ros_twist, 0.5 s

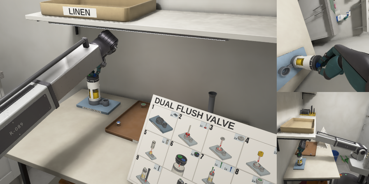R 715 384 184, 41 30 -86, -64 77 -3, 9, tips 14 34 122, 24 58 122, 6 57 123, -8 29 70, -17 31 62. Base. Camera 119 -657 661, 57 69 -44, 76 -65 -1

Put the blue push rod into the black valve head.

twist: {linear: {x: -0.001, y: 0.000, z: 0.003}, angular: {x: 0.00, y: 0.00, z: 0.00}}
gripper: {position: 0.017}
thumb: {thumb_x: 0.002, thumb_y: 0.001, thumb_z: 0.000}
index: {index_x: 0.000, index_y: 0.006, index_z: 0.000}
middle: {middle_x: 0.000, middle_y: 0.009, middle_z: 0.000}
ring: {ring_x: -0.002, ring_y: 0.004, ring_z: 0.014}
little: {little_x: -0.003, little_y: 0.002, little_z: 0.011}
cmd_vel: {linear: {x: 0.000, y: 0.000}, angular: {z: 0.000}}
